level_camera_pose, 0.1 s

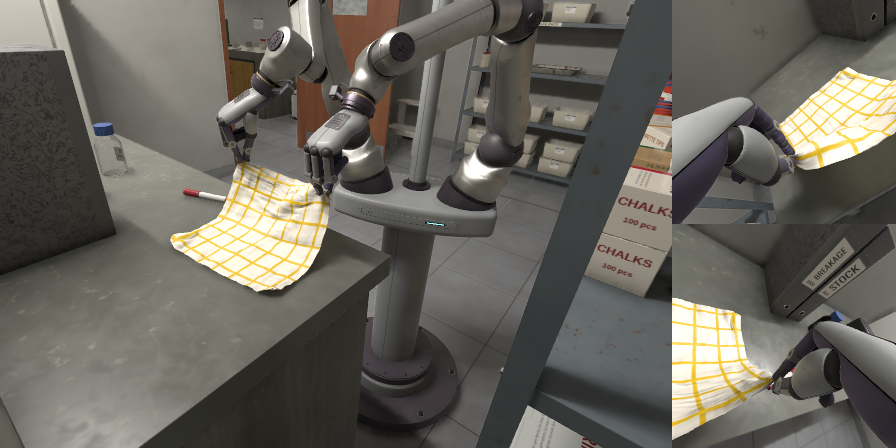R -207 284 831, 0 99 11, -97 2 -26, 0, tips 16 44 138, 23 57 139, 6 33 84, -11 28 73. L -13 290 669, -1 100 -1, 67 1 74, 0, tips 17 -42 136, 23 -57 136, 6 -32 80, -11 -28 70. Camera 1272, 2 48 88, 100 -3 0
R448571458500599511403502474000t500500500i500500500m500500500r500500500 L497573417499600499567501574000t500500500i500500500m500500500r500500500

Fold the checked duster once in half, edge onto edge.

R444570452500600505404501473000t500511497i499491497m500499499 L494573413499600499566501575000t500490497i499509496m500501499r500500501
